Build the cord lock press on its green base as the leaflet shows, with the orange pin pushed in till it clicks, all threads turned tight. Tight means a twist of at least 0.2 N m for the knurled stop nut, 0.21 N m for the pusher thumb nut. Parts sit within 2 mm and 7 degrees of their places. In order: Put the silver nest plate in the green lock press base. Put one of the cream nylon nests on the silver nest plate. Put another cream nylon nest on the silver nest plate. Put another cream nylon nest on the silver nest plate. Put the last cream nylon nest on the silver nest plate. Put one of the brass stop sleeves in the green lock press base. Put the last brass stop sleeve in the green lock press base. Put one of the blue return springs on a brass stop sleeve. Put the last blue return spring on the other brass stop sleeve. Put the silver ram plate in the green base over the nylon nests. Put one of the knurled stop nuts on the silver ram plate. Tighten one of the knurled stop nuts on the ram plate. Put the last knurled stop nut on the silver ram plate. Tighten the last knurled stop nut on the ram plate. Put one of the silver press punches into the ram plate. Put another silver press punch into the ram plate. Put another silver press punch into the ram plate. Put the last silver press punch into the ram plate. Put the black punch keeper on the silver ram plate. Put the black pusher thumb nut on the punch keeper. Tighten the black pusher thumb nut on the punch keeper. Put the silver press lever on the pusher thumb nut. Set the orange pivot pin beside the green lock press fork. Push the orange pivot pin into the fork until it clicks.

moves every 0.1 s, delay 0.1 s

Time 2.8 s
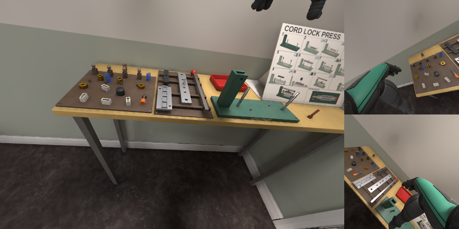C545 R553496323500600499472501596096t515488623i521606624m504606625r487607622l472604602e613488246 L438501318500600501528500404096t515512623i521394624m504394625r487393622l472396602e399495236 E481522

hold
B502501499
B505504496
B511508492
B517513488
R498500501 L498501501 B522516484
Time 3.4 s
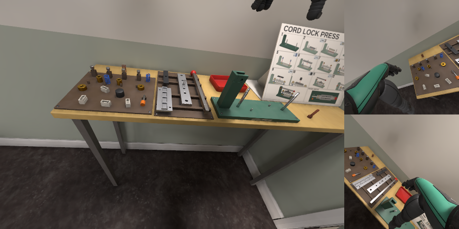C545 R553496323500600500472500596096t515488623i521606624m504606625r487607622l472604602e613488247 L438500318500600501528501404096t515512623i521394624m504394625r487393622l472396602e399495235 E481522

B526519481
B531522479
B534525476
B536526474
B537527473
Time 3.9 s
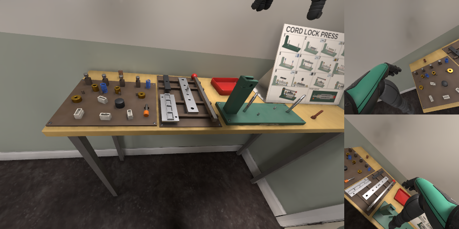C545 R553496323500600499473501596096t515488623i521606624m504606625r487607622l472604602e614488246 L438501318500600501528500404096t515512623i521394624m504394625r487393622l472396602e400495233 E481522

B538527473
B538526473
B536525475
B534524476
B530522478
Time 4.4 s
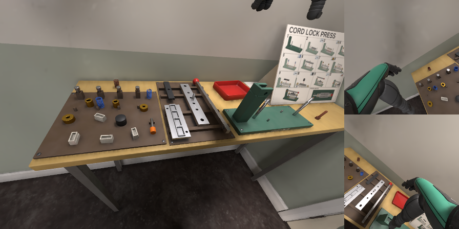C545 R553497323500600499473501596096t515488623i521606624m504606625r487607622l472604602e614488246 L438501318500600500528500404096t515512623i521394624m504394625r487393622l472396602e400495233 E481522

B526519481
B521516485
B516512489
B511508493
hold
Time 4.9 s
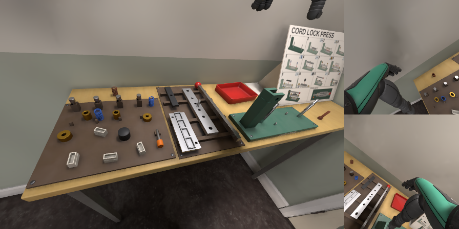C545 R553496323500600499472501596096t515488623i521606624m504606625r487607622l472604602e613488246 L438501318501600500528500404096t515512623i521394624m504394625r487393622l472396602e400495235 E481522

hold
hold
hold
hold
hold
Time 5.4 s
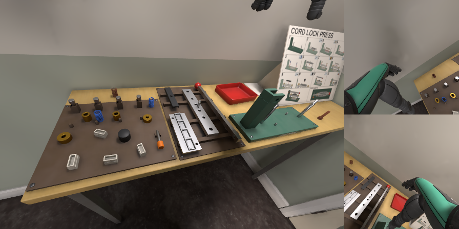C545 R553496323500600499472501596096t515488623i521606624m504606625r487607622l472604602e613488247 L438501318500600501528500404096t515512623i521394624m504394625r487393622l472396602e399495236 E481522

hold
hold
R500498499 L500497499
R500492498e500493497 L501492498e501501504
R501484497501500500500e501483494 L501484497501500500500e502498507
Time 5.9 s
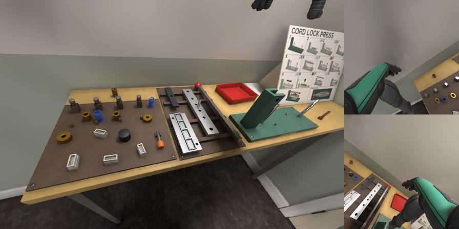C545 R553496323500600499472501596096t515488623i521606624m504606625r487607622l472604602e613488246 L438500318500600501528500404096t515512623i521394624m504394625r487393622l472396602e399495236 E481522

R501477496e502473491 L501476497e504491505
R501473496e501468491 L501472497e506486503
R501471498e498466492 L501470498e509483504
R500475501e499469493 L501475500500500501500e508483502
R500477501e499470493 L500477501e507483500
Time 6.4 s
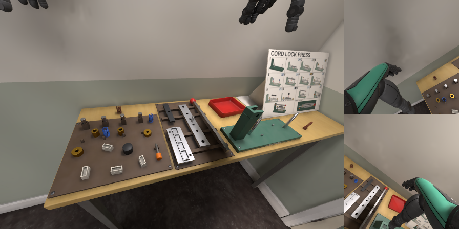C541 R550499329500600500472500596096t515488623i521606624m504606625r487607622l472604602e610490251 L436502323500600502529501404096t515512623i521394624m504394625r487393622l472396602e400506245 E481522

R500479501e500472493 L500480500e505483498
R500479500e500473494 L500480499e505483498
R500480500e500473495 L500480500e506483498
R500479500e500472494 L500479501e506482498
R500480501e500473494 L500480501e506482498
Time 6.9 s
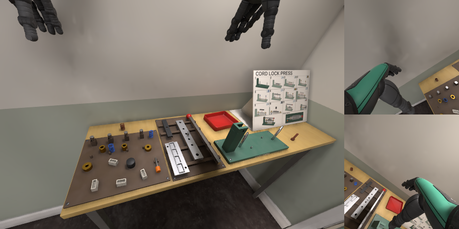C537 R547504337500600500471500596096t515488623i521606624m504606625r487607622l472604602e607491256 L433508330500600502530502404096t515512623i521394624m504394625r487393622l472396602e401512251 E481522

R500481501e500474495 L500481501e506484498
R499480501e500474496 L500481501e507484499
R499478501e499473496 L500479501e508483499
R499479501e498473497 L500480501500500499500e508484500
R500483501e499475497 L500483501e508487501
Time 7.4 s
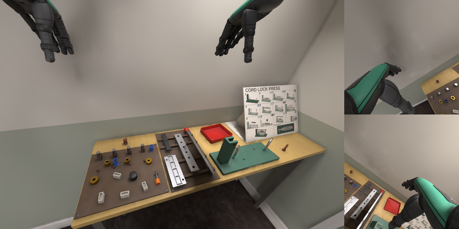C533 R545508344500600500470500596096t515488623i521606624m504606625r487607622l472604602e604492261 L430512337500600501530501405096t515512623i521394624m504394625r487393622l472396602e403518256 E481522

R500488502e501478498 L499488502e507490500
R499494502499500500500e501486500 L499494502e506497502
L500500502499500500500e505503504
R500501501
hold
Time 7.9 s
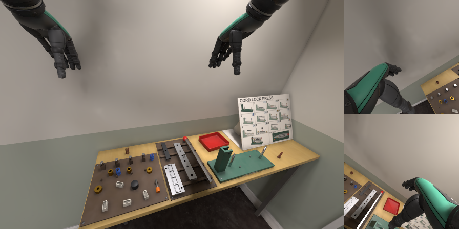C531 R543514349500600499470501595096t515488623i521606624m504606625r487607622l472604602e603492265 L429518342501600500530500405096t515512623i521394624m504394625r487393622l472396602e405524261 E481522

hold
hold
L500498498 E500507
E501528
E502556
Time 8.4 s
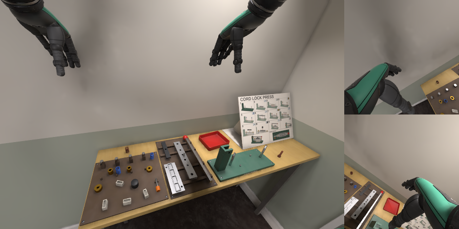C532 R543513349500600499470501595096t515488623i521606624m504606625r487607622l472604602e603492265 L429517341501600500530500405096t515512623i521394624m504394625r487393622l472396602e405524261 E481522

E502575
E502574
E501552
hold
hold
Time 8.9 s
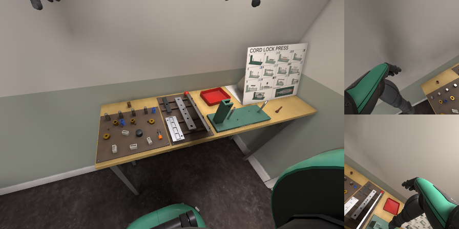C550 R544505352500600499471501596096t515488623i521606624m504606625r487607622l472604602e603484268 L430510346501600500529500404096t515512623i521394624m504394625r487393622l472396602e405516266 E482541

hold
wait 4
Rr500499500
Ri501500500m501500500r500480501l501492504
Ri502500500m502500500r501448487l503463506
Ri502500500r502439457l507440486
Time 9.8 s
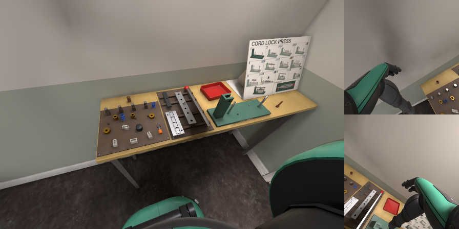C551 R544505353500600499471501596096t515488623i522605624m505606625r487592623l473598605e603483268 L430509346501600500529500404096t515512623i521394624m504394625r487393622l472396602e405516266 E482542

Rr502461448l506449460
Rr502488463l506477456
Rr501499489l501497473
Rr500500498l500500490
Rr500500498l500500496
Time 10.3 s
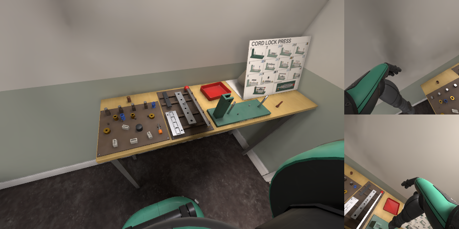C551 R544505353500600499471501596096t515488623i523606624m506606625r490540569l479539562e603483268 L430509346501600500529500404096t515512623i521394624m504394625r487393622l472396602e405516266 E482542

R503500500
R510502500r500500498
R519505501e510507494
R529509501499500500500e514510491
R537514500498499501500e518515490
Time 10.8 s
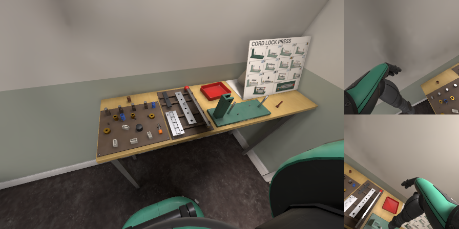C551 R549506353500600499471501596096t515488623i523606624m506606625r490540567l479539560e605485267 L430509346501600500529500404096t515512623i521394624m504394625r487393622l472396602e405516266 E482542

R541521499498498501500e521522490
R542528498497496502500e522528490
R540536497496493502500e522533492
R533543496495490503500e521537495
R522549495495487503500e518541498
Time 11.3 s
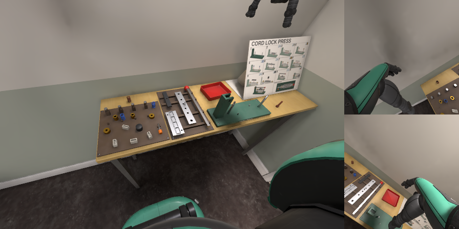C551 R570521351497600494464505593096t515488623i523606624m506606625r490540567l479539560e616498262 L430509346501600500529500404096t515512623i521394624m504394625r487393622l472396602e405516266 E482542

R509554494495484504500e514545503
R494557494496480505500
R478556493497475505500e503546515
R463553492499472504500
R450547490501469504500e491542526
